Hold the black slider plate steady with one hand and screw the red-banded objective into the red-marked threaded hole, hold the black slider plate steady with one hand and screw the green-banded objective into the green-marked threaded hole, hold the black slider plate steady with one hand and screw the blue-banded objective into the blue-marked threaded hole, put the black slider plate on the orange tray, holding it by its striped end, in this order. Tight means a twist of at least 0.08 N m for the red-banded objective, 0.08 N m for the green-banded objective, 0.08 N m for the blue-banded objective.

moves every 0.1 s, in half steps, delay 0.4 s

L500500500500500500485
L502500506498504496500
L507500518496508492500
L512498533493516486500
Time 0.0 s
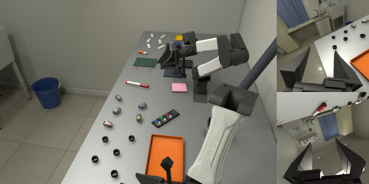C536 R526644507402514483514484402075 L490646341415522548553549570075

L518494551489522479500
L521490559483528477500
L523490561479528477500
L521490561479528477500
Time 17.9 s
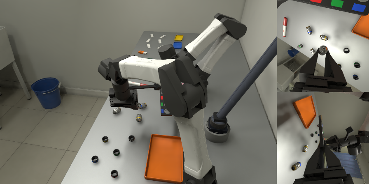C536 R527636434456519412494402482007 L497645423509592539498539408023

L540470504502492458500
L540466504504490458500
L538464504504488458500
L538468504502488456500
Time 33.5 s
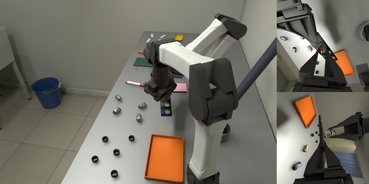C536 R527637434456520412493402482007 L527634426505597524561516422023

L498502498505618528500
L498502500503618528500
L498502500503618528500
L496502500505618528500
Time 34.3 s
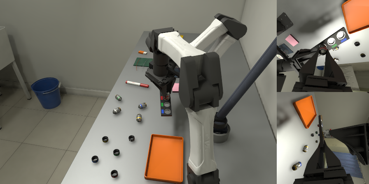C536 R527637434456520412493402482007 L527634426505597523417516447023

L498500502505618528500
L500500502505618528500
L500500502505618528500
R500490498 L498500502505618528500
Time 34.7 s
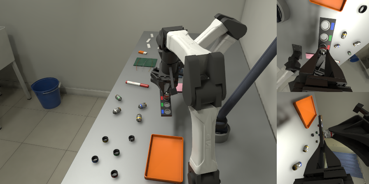C536 R527637434456520412493402481007 L526634426504597523403499524023

R500490498498496508500 L498500502505618528500
L496500500505608526510
L500498500503574518508
R504490496 L500498500504534508500
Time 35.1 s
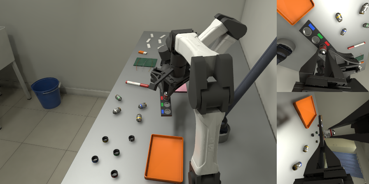C536 R527637434456520412493402482007 L526635426504597523452482586023

L498496502502510504500
hold
hold
L496498498
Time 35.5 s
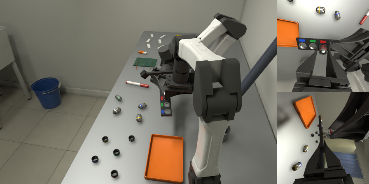C536 R526637434456519412493402482007 L526635426505597522521477595031

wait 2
L500498498499456488500
L500500498495412476500
L496502500493386472500
L500504498493382472500
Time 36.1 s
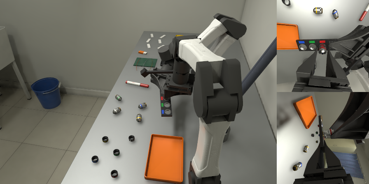C536 R527637434456519412493402482007 L526635426504597523526477594031

L502504496493382472500
L500502496493384472500
L500502498493382472500
L502502500493382472500
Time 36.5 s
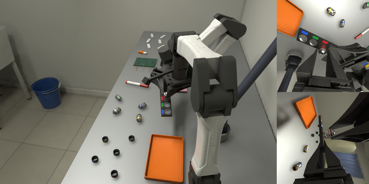C536 R527637434456519412493402482007 L526635426505597523466480592031

L504502500493384472500
L504500500493382470500
L502498500493384472500
L502496500493382472500
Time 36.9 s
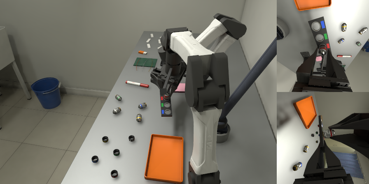C536 R527637434456519412493402482007 L526635425505597523408496539031

L502498502495384472500
L502498500495384470500
L502496500495384472500
L502494502495384472500
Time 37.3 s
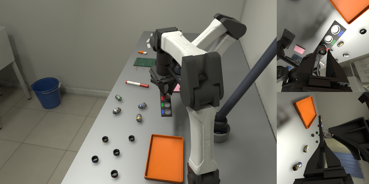C536 R527637434456519412493402482007 L526635425505597523410515460031

L502496502495384472500
L500498502495384472500
L502498502495384472500
L502498502495392474500
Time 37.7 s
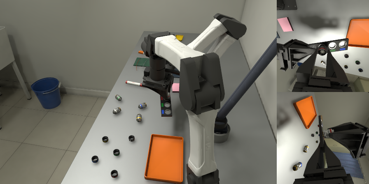C536 R527637434456519412493402482007 L527635426506597523471524407031

L500498502497428484500
L500498502498472494482
L500498502504534508500
L500498500505584520500
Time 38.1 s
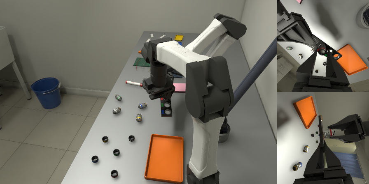C536 R527637434456519412493402482007 L528635426506597523550517415031

L502500500505612526500
L502500500505618528500
L498500498507618528500
L498502498505618528500
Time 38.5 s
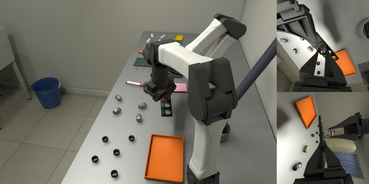C536 R527637434457519412493402482007 L527635426505597523555517418023

L498502498505618528500
L496502498505616528500
L496502498505616528500
L496502496503620528500
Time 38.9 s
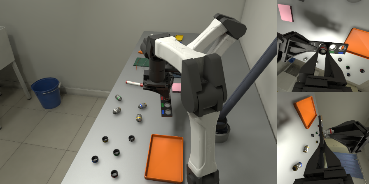C536 R527637434457519412493402482007 L527635426505597523475524406023

L496500496503618528500
L496500496505618528500
L496500496505618528500
L496500496503616528500
